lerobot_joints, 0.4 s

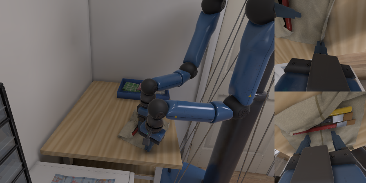R joints -43 13 81 0 -95 73, 400 83 22, -1 -1 -100, -50 -87 1, 74. L joints 9 -8 106 10 -95 -130, 392 226 19, 6 -16 -99, -84 52 -13, 2. Torso joints 788. Base. Camera 480 828 583, -3 -90 -44, -100 0 6
{"right_j1.pos": -43.0, "right_j2.pos": 13.4, "right_j3.pos": 81.1, "right_j4.pos": 0.1, "right_j5.pos": -95.1, "right_j6.pos": 73.1, "right_grip.pos": 79, "left_j1.pos": 8.8, "left_j2.pos": -8.5, "left_j3.pos": 105.5, "left_j4.pos": 9.7, "left_j5.pos": -95.1, "left_j6.pos": -130.1, "left_grip.pos": 2, "t1.pos": 787.6, "forward.pos": 0.0, "left.pos": 0.0, "turn_left.pos": 0.0}

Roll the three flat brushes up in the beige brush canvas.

{"right_j1.pos": -42.7, "right_j2.pos": 13.4, "right_j3.pos": 80.0, "right_j4.pos": 0.0, "right_j5.pos": -93.9, "right_j6.pos": 72.9, "right_grip.pos": 79, "left_j1.pos": 8.9, "left_j2.pos": -8.5, "left_j3.pos": 105.5, "left_j4.pos": 9.7, "left_j5.pos": -95.1, "left_j6.pos": -130.1, "left_grip.pos": 3, "t1.pos": 787.6, "forward.pos": -0.1, "left.pos": 0.0, "turn_left.pos": 0.0}
